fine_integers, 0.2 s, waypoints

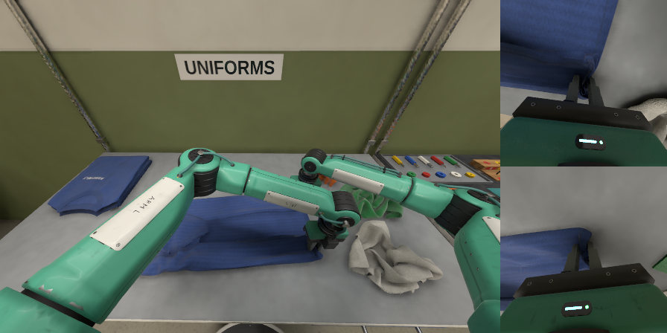R 590 -203 815, 0 9 -100, 7 -99 -9, 17. L 394 -216 815, 0 9 -100, 7 -99 -9, 18. Base. Head 0 40. Camera 139 -2 1379, 76 0 -64, 0 -100 0
58997,-20344,81502,-30523,-1033,2,1733,39389,-21573,81543,-30485,-1028,25,1778,0,0,0,5,6969

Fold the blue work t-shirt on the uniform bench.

58949,-20125,81187,-30486,-1029,155,1357,39386,-21271,81246,-30475,-1042,30,1317,2,2,2,3,6970
